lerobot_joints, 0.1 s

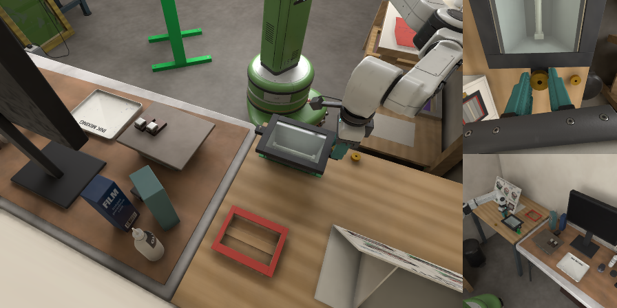R joints 26 87 79 55 -81 -97 -119, 683 -520 130, 1 0 -100, -64 76 0, 27. Torso joints 310. Base. Camera 872 -969 692, -49 31 -81, 56 83 -3
{"j1.pos": 25.5, "j2.pos": 87.2, "j3.pos": 79.5, "j4.pos": 54.6, "j5.pos": -81.3, "j6.pos": -97.0, "j7.pos": -119.5, "grip.pos": 28, "t1.pos": 310.2, "forward.pos": 0.0, "left.pos": 0.0, "turn_left.pos": 0.0}

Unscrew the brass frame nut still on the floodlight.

{"j1.pos": 25.6, "j2.pos": 85.5, "j3.pos": 77.5, "j4.pos": 54.9, "j5.pos": -78.9, "j6.pos": -97.6, "j7.pos": -147.9, "grip.pos": 39, "t1.pos": 318.4, "forward.pos": 0.0, "left.pos": -0.1, "turn_left.pos": 0.0}
